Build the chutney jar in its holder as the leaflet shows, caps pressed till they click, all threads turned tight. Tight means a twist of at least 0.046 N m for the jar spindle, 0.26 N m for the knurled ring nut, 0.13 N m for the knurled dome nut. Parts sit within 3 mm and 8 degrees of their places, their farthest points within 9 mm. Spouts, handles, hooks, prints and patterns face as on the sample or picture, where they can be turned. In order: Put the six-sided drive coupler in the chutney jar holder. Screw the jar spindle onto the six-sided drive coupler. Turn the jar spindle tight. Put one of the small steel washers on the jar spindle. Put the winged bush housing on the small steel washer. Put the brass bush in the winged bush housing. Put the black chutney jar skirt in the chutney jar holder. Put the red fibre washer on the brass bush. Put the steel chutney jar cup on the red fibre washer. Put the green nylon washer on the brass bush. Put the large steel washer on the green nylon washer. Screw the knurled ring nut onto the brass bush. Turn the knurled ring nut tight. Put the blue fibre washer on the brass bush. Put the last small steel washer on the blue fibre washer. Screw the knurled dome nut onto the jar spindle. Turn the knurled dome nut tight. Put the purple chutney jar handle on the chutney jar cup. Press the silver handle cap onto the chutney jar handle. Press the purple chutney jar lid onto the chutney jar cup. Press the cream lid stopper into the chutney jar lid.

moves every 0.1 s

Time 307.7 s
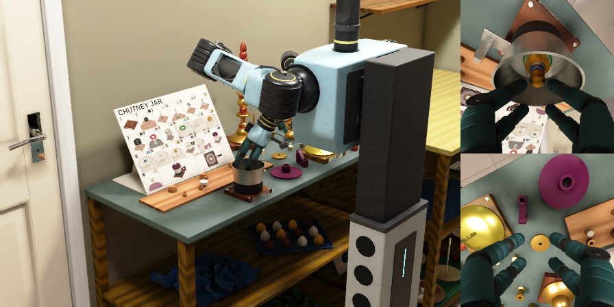C522 R549692798500600500410500457030t518477631i519523631m481523631r481477632e625640789 L511698734451587499501500400024t519520631i519480631m481481631r481519631e489610691

L503500492500419501500
L504500493500419500500
L505500494500420500500r500501500
L505500495500420500500
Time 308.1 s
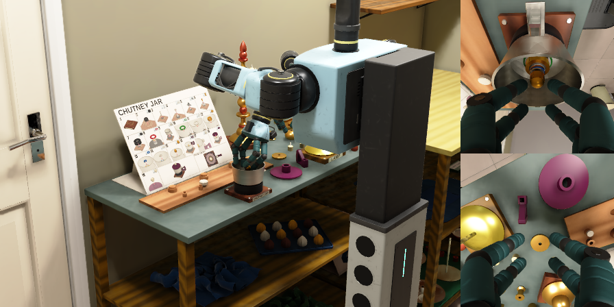C522 R549691798500600500410500457030t518477631i519523631m481523631r481477632e625640789 L513698732470587461579499439024t519520631i519480631m481480631r481519631e492619694

L505500496500420501500
L506500497500419501500
L506500499500419500500
L505500500500419500500
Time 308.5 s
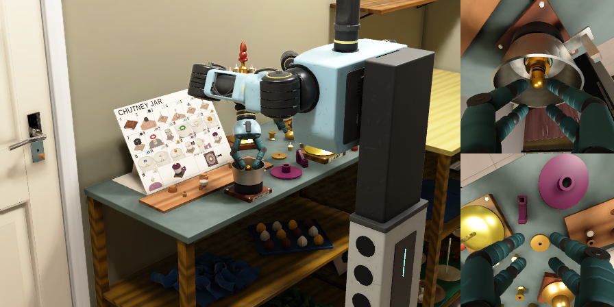C522 R549692798500600500410500457030t518477631i519523631m481523631r481477632e626640789 L516698731511587452597500522024t519520631i519480631m481480631r481520631e486624689

L504499502500419500500
L503499503500419500500e463499453
L503499504500419500500
L502499504500419500500
